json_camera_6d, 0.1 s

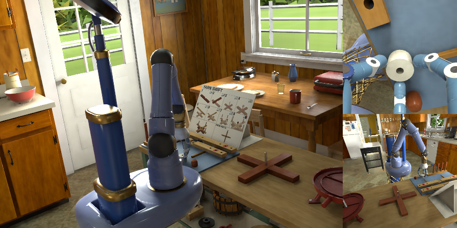R 55 200 1839, 11 94 31, 97 -4 -22, 43, tips 0 -29 147, 26 15 147, -26 15 146. Base. Camera 1617, -11 -94 -31
{"arm": {"position": [0.055, 0.200, 1.839], "rotation": [0.198, -0.325, 0.925, 0.974, -0.036, -0.222], "gripper": 0.043, "thumb": [0.000, -0.029, 0.147], "index": [0.026, 0.015, 0.147], "middle": [-0.026, 0.015, 0.146]}, "base": [0.000, 0.000, 0.000]}

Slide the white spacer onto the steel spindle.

{"arm": {"position": [0.056, 0.210, 1.842], "rotation": [0.198, -0.333, 0.922, 0.974, -0.038, -0.222], "gripper": 0.035, "thumb": [0.000, -0.027, 0.146], "index": [0.023, 0.013, 0.146], "middle": [-0.024, 0.014, 0.145]}, "base": [0.000, 0.000, 0.000]}
